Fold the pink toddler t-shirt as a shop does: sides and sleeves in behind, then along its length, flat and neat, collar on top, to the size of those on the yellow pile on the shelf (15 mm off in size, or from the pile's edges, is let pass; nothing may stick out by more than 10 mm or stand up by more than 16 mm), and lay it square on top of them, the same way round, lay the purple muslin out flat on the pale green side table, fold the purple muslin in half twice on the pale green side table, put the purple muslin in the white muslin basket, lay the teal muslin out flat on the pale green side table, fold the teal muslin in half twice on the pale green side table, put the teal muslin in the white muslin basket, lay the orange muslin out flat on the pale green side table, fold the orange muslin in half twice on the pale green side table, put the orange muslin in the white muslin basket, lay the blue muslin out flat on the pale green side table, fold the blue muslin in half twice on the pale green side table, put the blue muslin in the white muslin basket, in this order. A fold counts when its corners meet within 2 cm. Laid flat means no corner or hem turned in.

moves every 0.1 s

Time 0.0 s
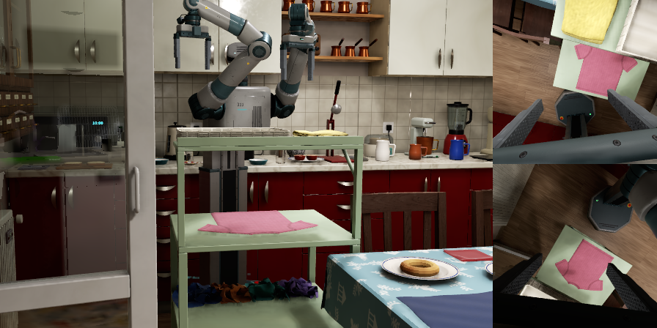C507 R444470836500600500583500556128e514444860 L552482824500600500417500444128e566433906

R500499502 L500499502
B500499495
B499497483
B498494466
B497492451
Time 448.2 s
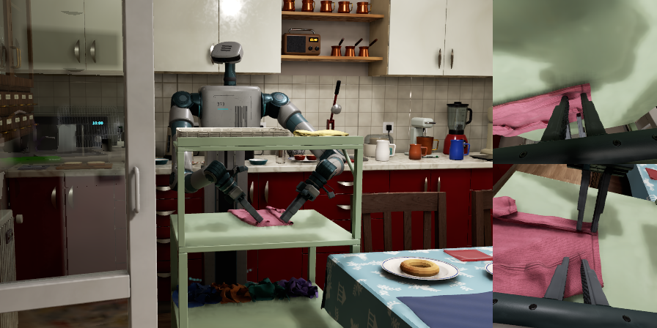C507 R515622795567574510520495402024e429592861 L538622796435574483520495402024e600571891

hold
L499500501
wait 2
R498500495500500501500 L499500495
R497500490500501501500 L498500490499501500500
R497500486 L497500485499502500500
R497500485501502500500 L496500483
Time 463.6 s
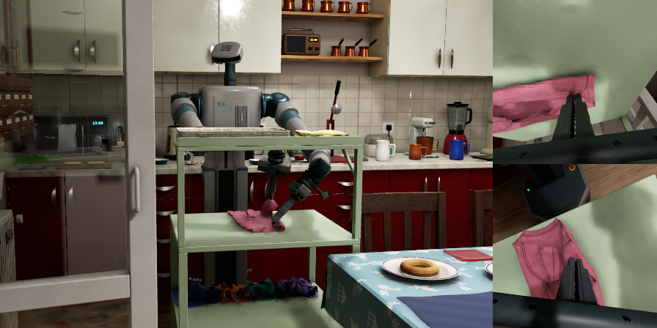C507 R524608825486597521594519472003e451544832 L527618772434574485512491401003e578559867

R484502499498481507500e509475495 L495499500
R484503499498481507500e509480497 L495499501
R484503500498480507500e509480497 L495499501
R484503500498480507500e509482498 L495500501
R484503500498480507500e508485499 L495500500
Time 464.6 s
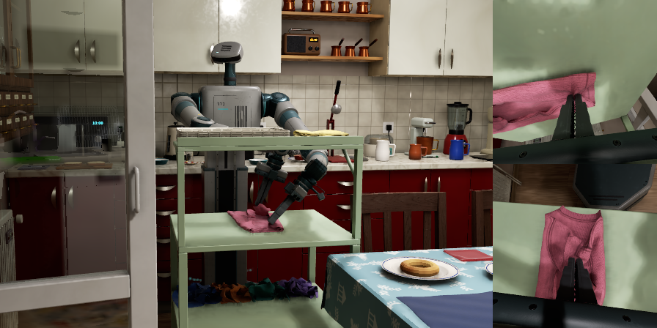C507 R512613824463593504591535522003e454533830 L523619771434574485512491401003e575559866

R484511499501483504500 L494501501
R489507500501488503500 L495501501
R493504501500493502500
L498499501
hold
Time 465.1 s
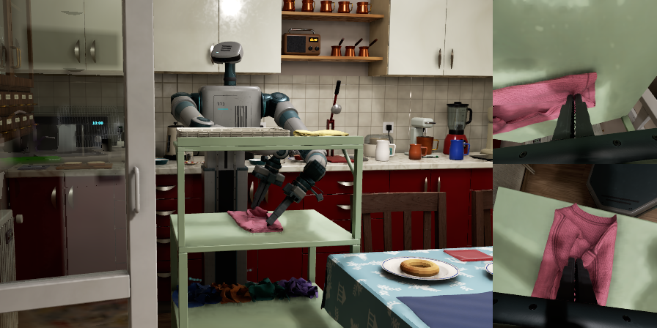C507 R509616824460592499586538534003e453534830 L522619771434574485512491401003e574560866

hold
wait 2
R505494503502503495500
R511489506503506490500 L500498502501500500500
R515485509504508485500 L501498502
R516485510505509484500 L501497502
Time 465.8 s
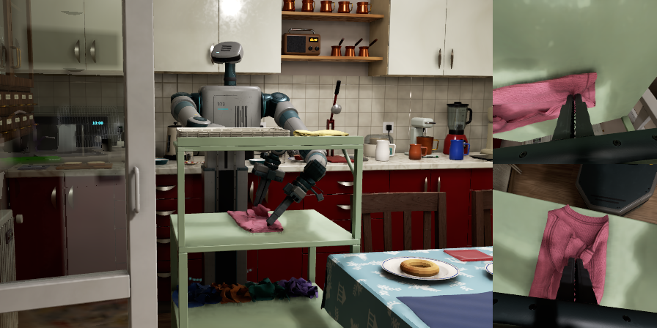C507 R512613826470595504591527530003e450533829 L522619771434574486512492401003e574559865

R516485511505509483500 L501497502
R517485511505510483500
R517484511505510483500 L501498503
R517485511505510483500 L501498503
R519489512505511484500 L502498503
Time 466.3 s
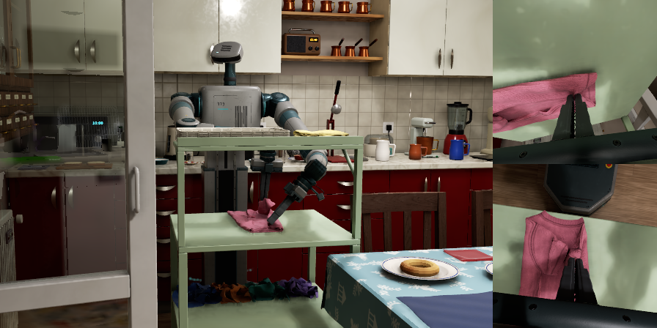C507 R519607830494599513598504518003e440534827 L523619771434574486512492401003e575559866

R522495514505513485500 L503497503
R524499515505515487500 L504497503
R526501516505516487500 L505497503
R526500515504516487500 L505497503
R525502515504517488500 L504496503
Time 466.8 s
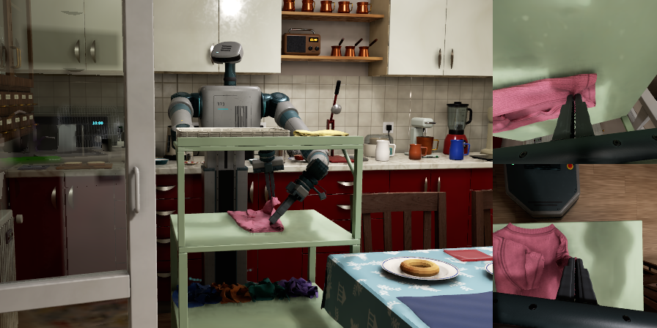C507 R529607835515597518599485497003e435541828 L525618772434574486512492401003e576559866

R525505514504517489500 L504496503
R525510512505517490500 L505497503
R525512511505517491500 L505497504
R524513509504516492500 L505497504500501500500
R517509507503512495500
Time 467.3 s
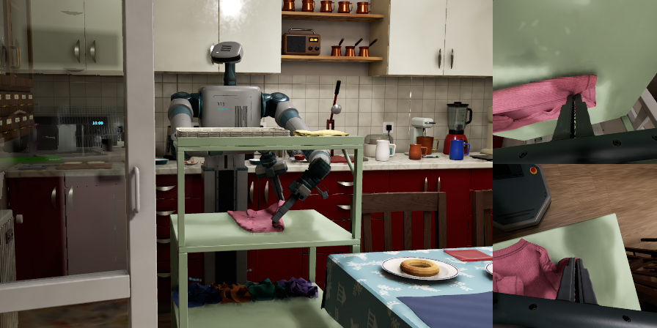C507 R540611839531593518593474473003e433549831 L527617773434574486511492401003e578559867

L501498502
R503501502
hold
hold
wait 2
R494491500498495499500 L498499501
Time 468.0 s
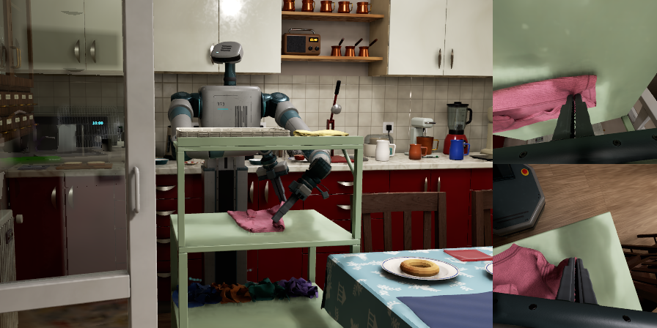C507 R541612840533593518591473470003e434551832 L528617773434574487511492401003e578559867

R489484500495489498500 L497499500499499500500
R485477499494485497500 L496499500
R483476499493483497500 L495499500
R481479497494483497500 L495499500
R478483496495483497500 L495500500
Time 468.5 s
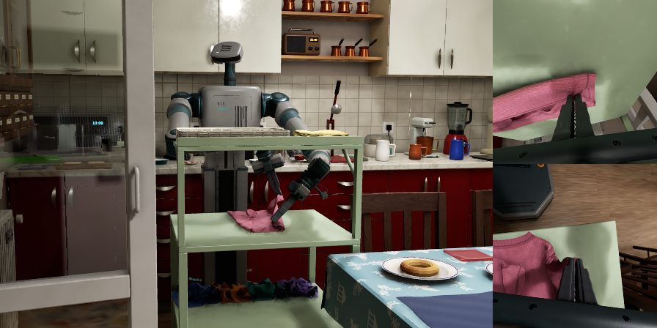C507 R535604839533593517594468491003e429546829 L526618772434574486512491401003e577560867

R476488496496483497500 L496500500
R474490495497483496500 L496500500
R474490495497483496500 L496499500
R474491495497483496500 L496499500
R473496495498483496500 L496500500
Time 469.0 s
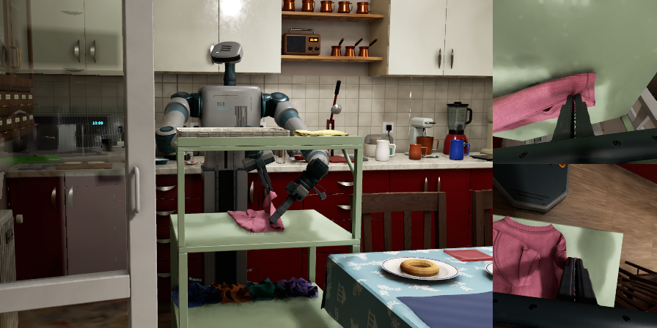C507 R525600837534592520592463515003e419543828 L525618771434574486512491401003e576560866

R473502495499483496500 L496500500
R472506495501484496500 L496500500
R472508495501484496500 L496500500
R472508495501485496500 L496500500
R472509495501485496500 L496500501
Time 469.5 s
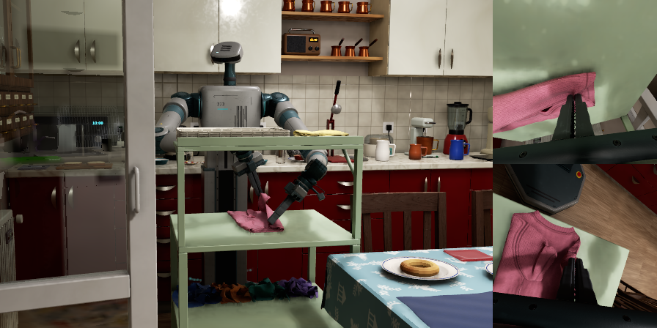C507 R514603834534590529584458535003e409545829 L523619771434574486512491401003e575559866

R475511496502486496500 L497500501
R478514496502487496500 L498500501
R481516497502488497500 L498500501
R481517497502488497500 L498500501
R482517497502488497500 L498500501
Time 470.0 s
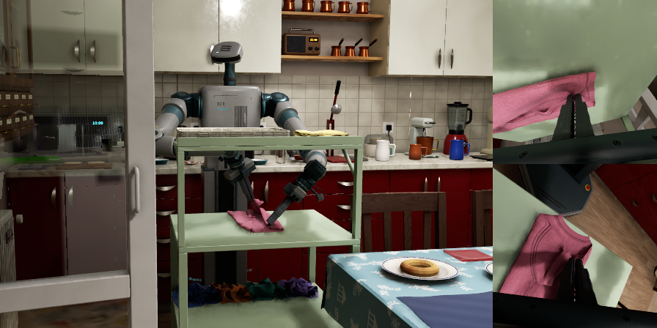C507 R505609832532587537574452548003e403548832 L522619771434574486512491401003e574560865

R483516497502489497500
R487511498
R493506500500496499500
hold
L500499502
R500499501
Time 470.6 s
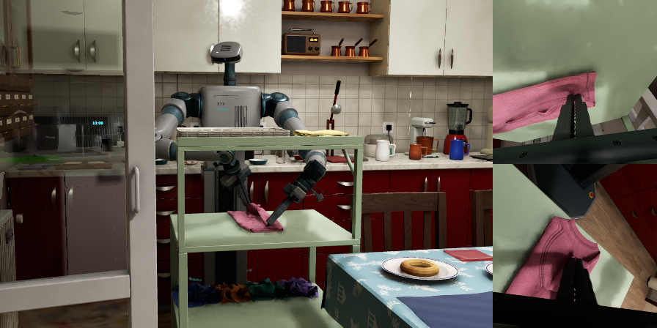C507 R502613832531586541569450553003e401551833 L522619771434574486512491401003e573560865

hold
hold
R497502500501499498500 L499500501
R495506500503499497500 L498501501
R492509499504498495500 L498502501
R492510499504498495500 L498502500
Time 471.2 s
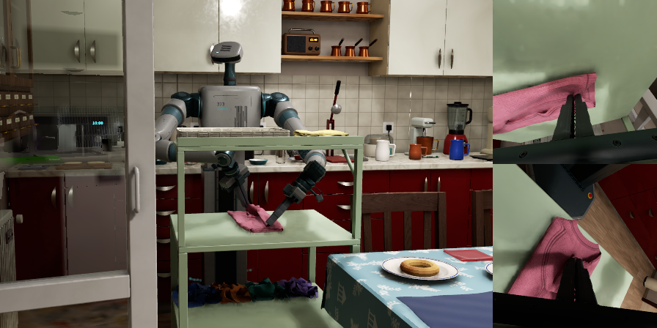C507 R500615831533584543567447553003e399552834 L522620770434574486512491401003e573560865

R492510499504498495500 L499503500
R493509500504498495500 L499503500
R495506500 L499501501
hold
L499499502
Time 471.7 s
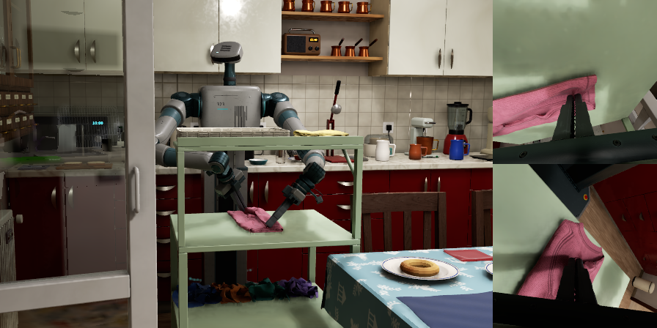C507 R498618831536580548562441551003e397556836 L522621770434574485512491401003e572559865

hold
hold
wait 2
R500499501500500500517
hold
hold
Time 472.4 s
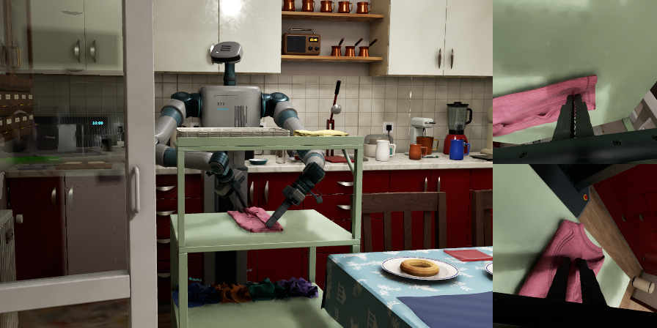C507 R498618831536580548562441551020e397556836 L521622770434574486512491401003e571560865

hold
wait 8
R493497496
R486493491499501501500
R484488489499506503500
R487484492500513505500
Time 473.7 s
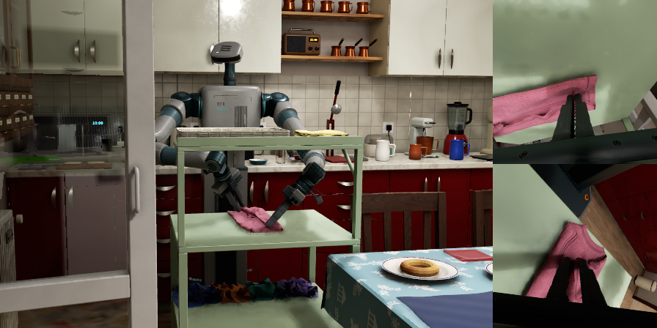C507 R494616828537581546565442550020e395554836 L521622770434574486512491401003e571560865

R491482495500518506500
R492481496500521507500
R493480496500521507500
R493481496501521507500
R496484496503521507500
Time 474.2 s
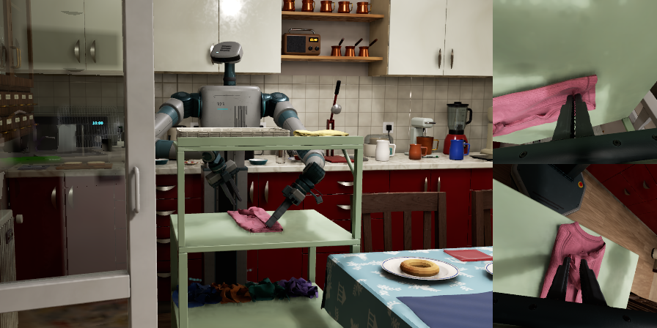C507 R491609826540584536581449529020e387549836 L521622770434574486512491401003e571560865

R498488496505522508500
R501491495506522508500
R501492495507522508500
R501493495507522508500
R501492496507522508500
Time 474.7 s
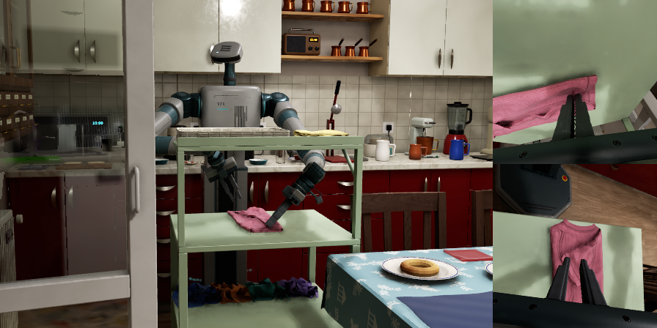C507 R491606823541586531591458497020e385546836 L521622770434574486512491401003e571560865

R501492496507522508500
R501492496507522508500
R501493496507522508500
R501493496507522508500
R502493496507522508500
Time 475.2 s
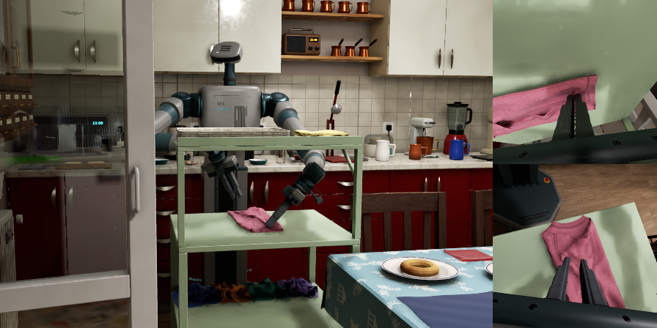C507 R491603821540588527589470465020e385544835 L521622770434574486512491401003e571560865

R502492496507522508500
R502492496507522508500
R501492496507522507500e505491495
R502494496506521504500
R502496496505520501500
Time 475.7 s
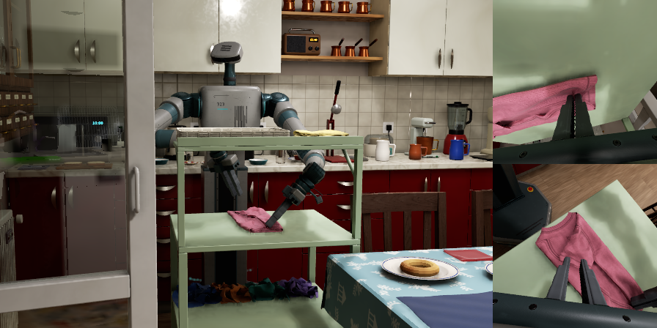C507 R492600819540589523576482438020e386541833 L521622770434574486512491401003e572560865

R502497496505520499500
R502497496505520498500
R502498496505520497500
R503498496504520497500
R503498497504520497500
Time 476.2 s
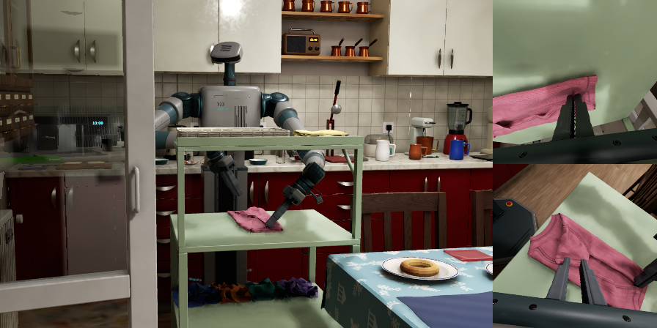C507 R493600817548586517555485418020e381542836 L521622770434574486512491401003e572560865

R502497497504520497500
R502498496505520497500
R503498497505520497500
R503498496505520497500
R503497497504519497500
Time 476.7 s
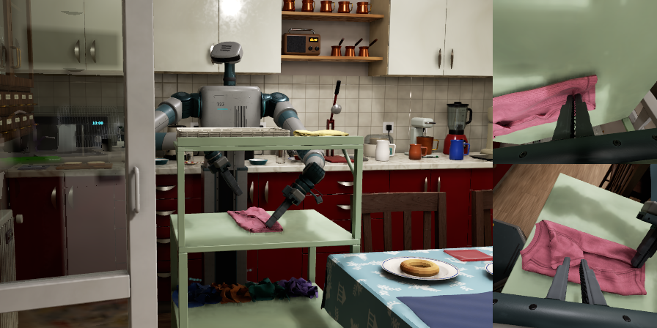C507 R494599815555583508530490405020e377544838 L521622770434574486512491401003e572560865

R502498498503514498500
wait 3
R500499501
hold
hold
L500499501
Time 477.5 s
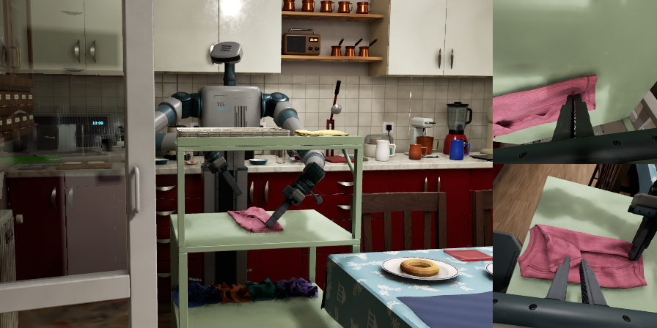C507 R494599815556583504520491402020e376545839 L521622770434574486512491401003e571560865

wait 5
L501499502
hold
hold
L501498502500500500525
hold
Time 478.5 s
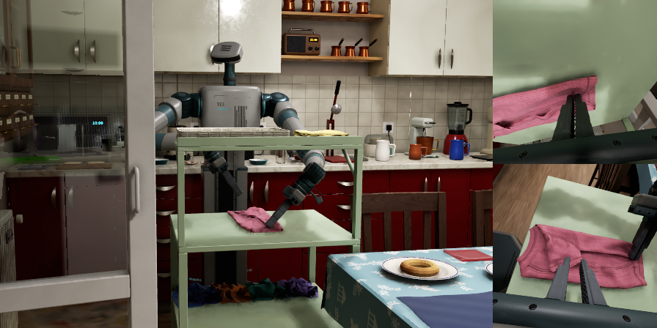C507 R494599815556583504520491402020e376545839 L522622770434574486512491401011e571559864

hold
hold
hold
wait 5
R501501503501500499516 L502491503500501500508
R501504506502500498500 L503482504
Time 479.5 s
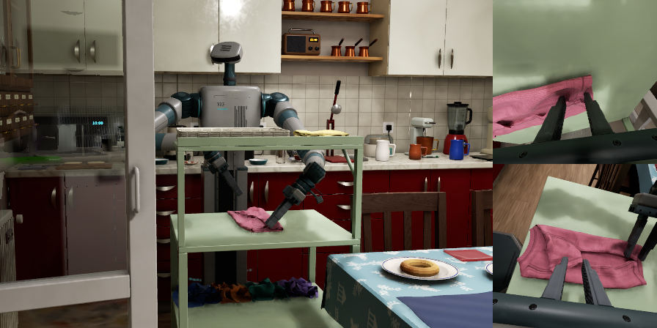C507 R494599815557582505520492402036e376545839 L522621770434574486511491401036e571559864

R502506508503500497500 L505474504
R502506509504500496500 L505473507500500500500
R503506509 L502478518501499500500
R503506510503500497500 L498484530501498500500e531514523
R504505510502500498500 L495489540502497501500e535520530
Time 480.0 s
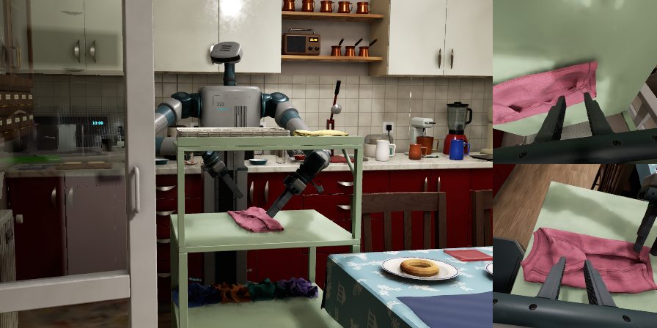C507 R495602818560579509520495402036e375548841 L523612776435575485513492401036e580561869

R505504510502500498500 L494491545502496501500e534520532
R505504510502500498500 L493492547503496501500e530518532
R504505510502500498500 L493492547503496501500e527516531
R504505510502500498500 L492493546503497501500e525513529
R504505509502500498500 L492493546503497501500e522513528
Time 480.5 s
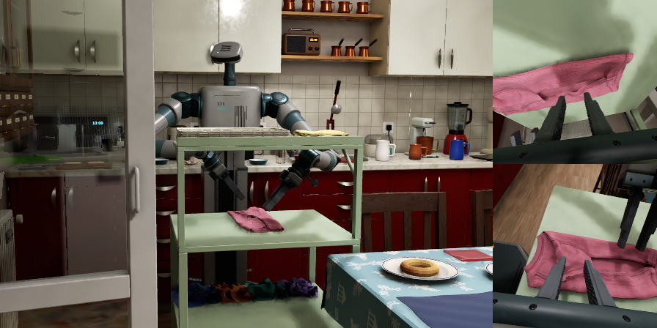C507 R497604822562577511520498402036e375551843 L520609793436575484519495402036e593568882

R504505508 L491495546e519512527
R503505508501500498500 L490497546502499501500e517512526
R502505507 L489499546502500501500
R501505507501500498500 L488500546
R501505506 L487500546502501501500
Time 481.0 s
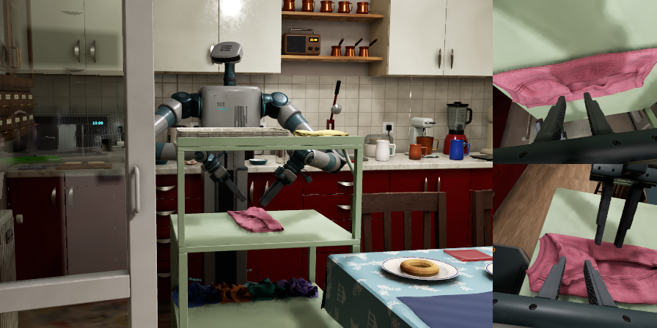C507 R498607824564576512520499402036e374553844 L516609812436575484520497402036e601573893

R501505506501500499500 L488500546502501501500
R502505506501500499500 L488500546
R502507505501500499500 L489502544502500501500
R502515504 L491511533
R501523503 L494521519
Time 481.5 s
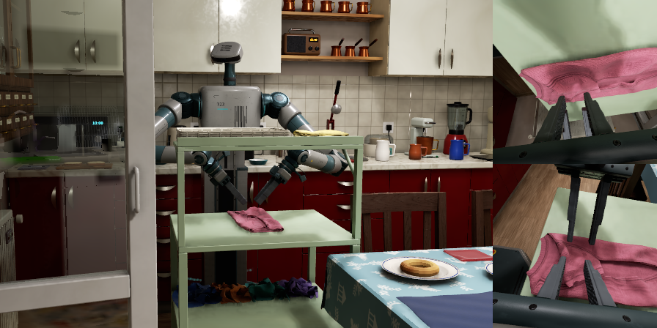C507 R499611826565575513520500402036e374556845 L512611828435575486521499402036e606576903

R501531502e505513505 L496530509
R501532501e506513505 L497531503
R501524501e505509503 L498524502
hold
hold
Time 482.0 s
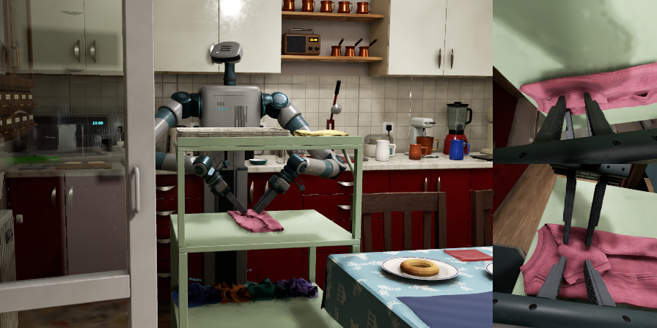C507 R499620826565575513520500402036e376560847 L511620829435574486520500402036e604580907

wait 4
L500499500
hold
hold
hold
R500501501 L500501501
R500502501500500499500 L499502501
R500504501 L499503501
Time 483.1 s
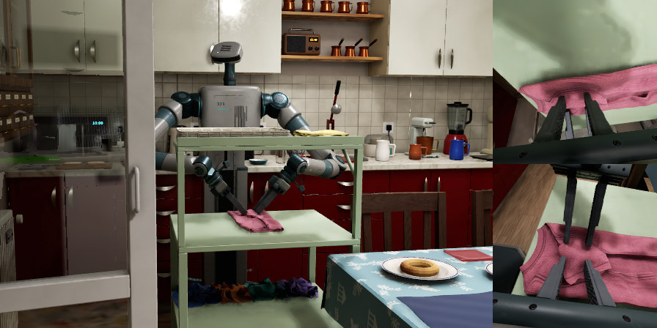C507 R499621826565575513520500402036e376560847 L511621829435575486520500402036e604581907

R500504501 L499503501
hold
L500501501500500501500
R500501501
hold
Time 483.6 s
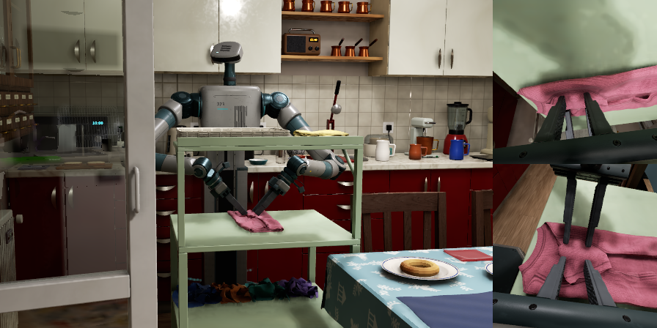C507 R499622826566574513520499402036e376561847 L511622829434574486520500402036e603581907

hold
R499502501501500501500 L500500500500500499500
R499503502 L499501501
R498502507 L498501506
R497502513 L497501512
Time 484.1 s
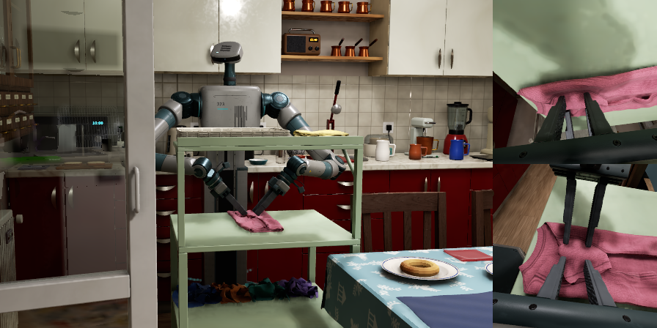C507 R499622827566574514520500402036e376561847 L510622829435574487520500402036e603581907

R496502518 L497500517
R496502521 L496500520
R495502522 L496500520
R495502522 L495500521
R495502521 L496500520
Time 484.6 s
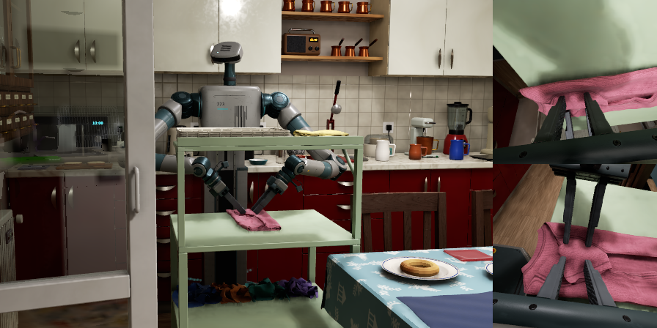C507 R497622834566574513520500402036e373562850 L509622837435574486520500402036e605582911

R495502521 L496500520
R496502521 L496500520
R496502521 L495500520
R496502522 L495500520
R495502520 L496500519
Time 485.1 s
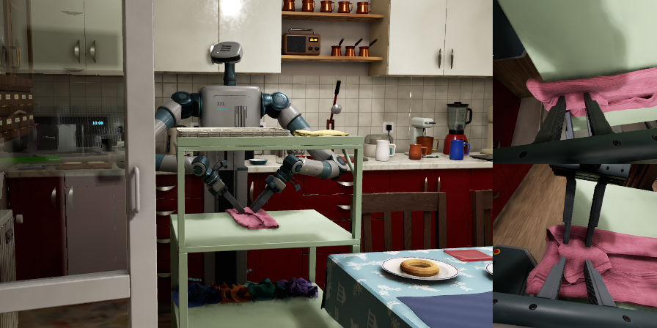C507 R496622842566574513520500402036e370563852 L507622844435575486520500402036e607583916

R496502516 L497500514
hold
L499500504
hold
hold
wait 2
